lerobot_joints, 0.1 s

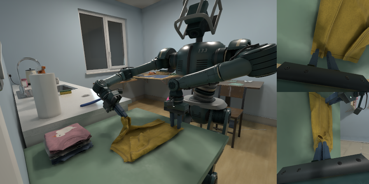R joints 70 38 -76 66 125 -74 6, 538 -126 926, -14 76 -63, -13 62 77, 3. L joints 90 21 -110 114 -99 71 95, 345 38 858, 0 0 -100, 1 -100 0, 26. Torso joints 396. Base. Camera 897 369 1182, -66 -71 -23, -72 69 -5
{"right_j1.pos": 70.1, "right_j2.pos": 37.8, "right_j3.pos": -75.9, "right_j4.pos": 66.3, "right_j5.pos": 125.5, "right_j6.pos": -74.0, "right_j7.pos": 6.2, "right_grip.pos": 3, "left_j1.pos": 89.9, "left_j2.pos": 21.0, "left_j3.pos": -110.4, "left_j4.pos": 113.9, "left_j5.pos": -99.0, "left_j6.pos": 71.4, "left_j7.pos": 95.1, "left_grip.pos": 24, "t1.pos": 396.4, "forward.pos": 0.0, "left.pos": 0.0, "turn_left.pos": 0.0}

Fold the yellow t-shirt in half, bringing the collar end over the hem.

{"right_j1.pos": 70.1, "right_j2.pos": 37.8, "right_j3.pos": -75.9, "right_j4.pos": 66.3, "right_j5.pos": 125.5, "right_j6.pos": -74.0, "right_j7.pos": 6.2, "right_grip.pos": 5, "left_j1.pos": 89.9, "left_j2.pos": 21.3, "left_j3.pos": -110.4, "left_j4.pos": 114.1, "left_j5.pos": -99.0, "left_j6.pos": 71.3, "left_j7.pos": 95.0, "left_grip.pos": 20, "t1.pos": 396.3, "forward.pos": 0.1, "left.pos": 0.0, "turn_left.pos": 0.0}
